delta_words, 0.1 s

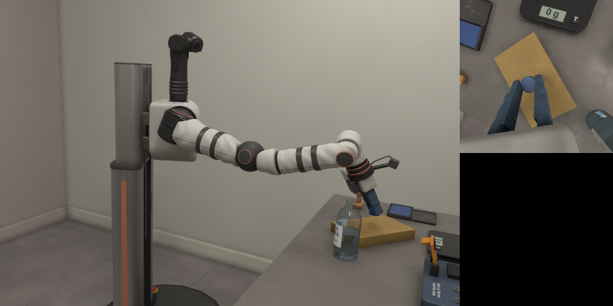R 426 362 1051, 50 87 6, 14 -1 -99, 28. Camera 1197, 1 20 98, 100 -4 0

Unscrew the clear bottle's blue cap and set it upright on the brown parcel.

R right 3 down 24 away 3 tipaway 0 close 8
